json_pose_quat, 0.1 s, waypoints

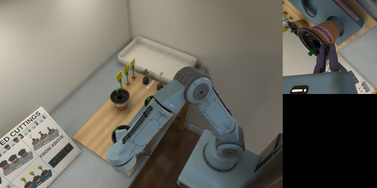R 415 285 957, 36 -44 -82, -55 61 -57, 9. Base. Camera 114 556 1797, 37 -50 -78, -83 -55 -4
{"arm": {"position": [0.415, 0.285, 0.957], "rotation": [0.093, -0.339, 0.893, -0.282], "gripper": 0.009}, "base": [0.000, 0.000, 0.000]}

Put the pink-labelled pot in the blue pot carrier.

{"arm": {"position": [0.413, 0.287, 0.950], "rotation": [0.094, -0.340, 0.892, -0.282], "gripper": 0.000}, "base": [0.000, -0.001, 0.000]}
